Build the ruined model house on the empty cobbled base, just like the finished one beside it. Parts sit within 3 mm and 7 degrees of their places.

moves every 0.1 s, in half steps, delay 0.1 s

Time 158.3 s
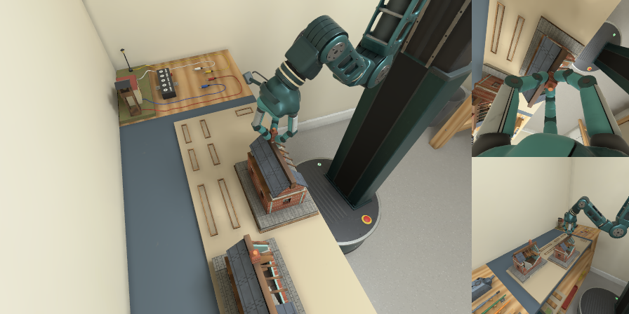C553 R517619357495600499595505529014t500487652i514508652m486508652e580600395

R500506500i491498496m509497496
R498508502i491498496m509497496
R500510500i491498496m509497496
R500510500i491498496m509497496
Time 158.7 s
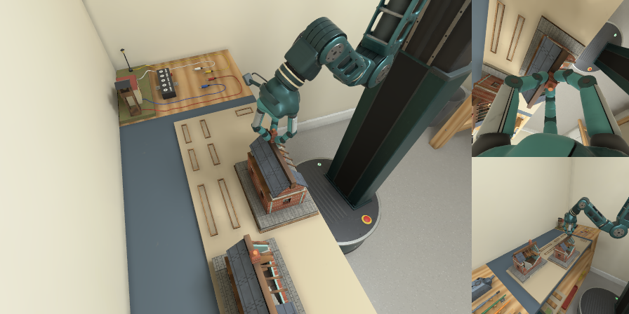C553 R517620357495600498595506530014t500487652i514508652m486508652e581600396

R500510500i491498496m509497496
R500508500i491498496m509497496
Ri491498496m509497496
Ri491498496m509497496
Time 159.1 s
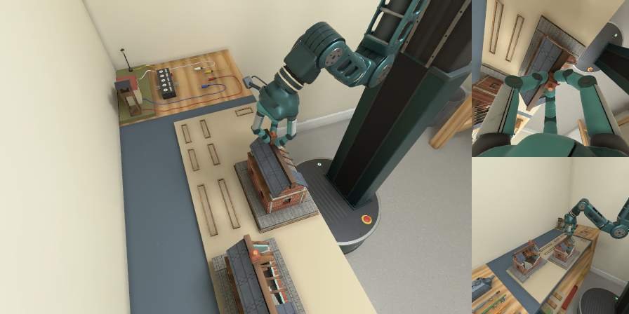C553 R517622357495600498595505530014t500487652i514508652m486508652e581600397

Ri491498497m509497496
Ri491498497m509497496
Rt500501500i495499498m505498498
Rt500499500i500500499m501500500
Ri501500500m499501500
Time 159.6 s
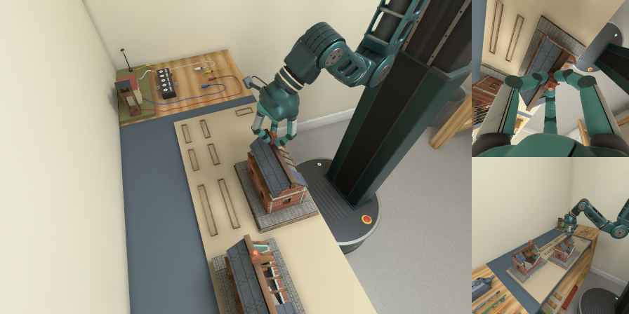C553 R517622357495600498595506530014t500487652i514508653m485508652e582600397

Rt500498500i501501500m499501500
Rt500498500i502501500m498501500
Rt500497500i502501500m498501500
Rt500496500i503502500m497502500
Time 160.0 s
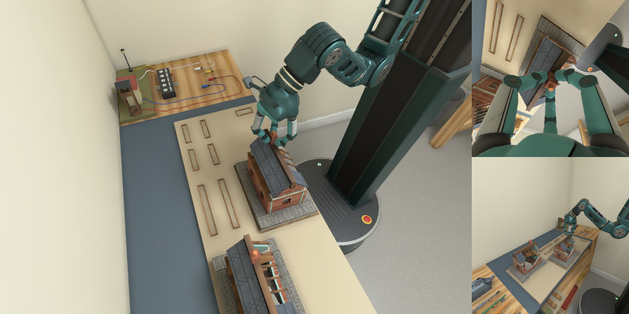C553 R517622357495600498595506530018t500485652i516509653m484509653e582600397

Rt500496500
Rt500496501m499501500
hold
Rt500498500
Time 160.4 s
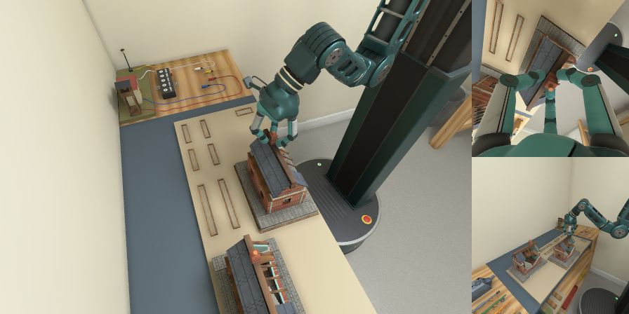C553 R517622357495600498595506530026t500480652i518511653m481511653e582600397

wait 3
R500494500
R500484500
R500470500
R500462500t500497501i503501500m498501500
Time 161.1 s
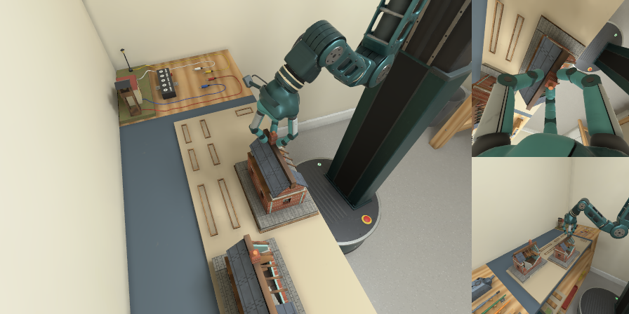C553 R517621357495600498595506530027t500478652i519511653m481511653e581600396

R500464500498500502500t500492501i507504500m493504500
R500472500497500505500t500486500i512507500m488507500
R502480502492500510500t500483500i515509500m485509500
R502484502491500514500t500486500i513508500m487508500
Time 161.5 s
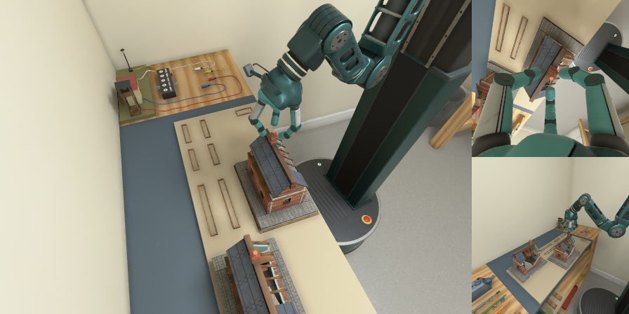C553 R517614357493600497595508530040t500471653i524514653m476514653e579600395

R502478502489500517500
R500470500487500517500
R500470500487500517500
R500478500491500514500
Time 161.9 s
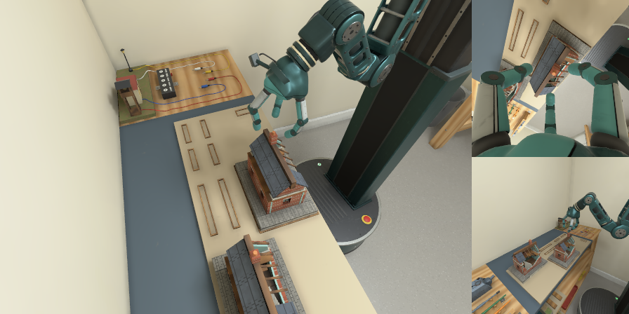C553 R517609357482598489593521529069t500457653i537521653m463521653e583601398

R502490502494500511500
R500498502495500507500
R500502500
hold
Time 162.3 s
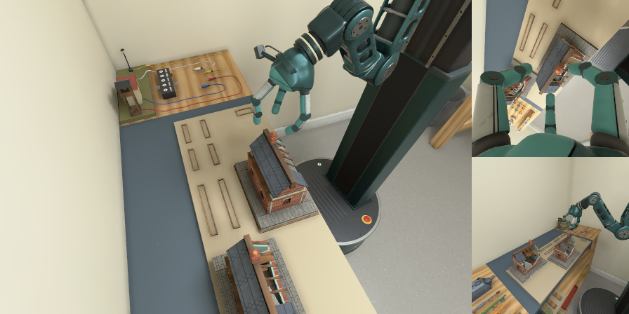C553 R517606357474595484591530528070t500457653i537522653m463522653e587601401

hold
R500500500
hold
hold
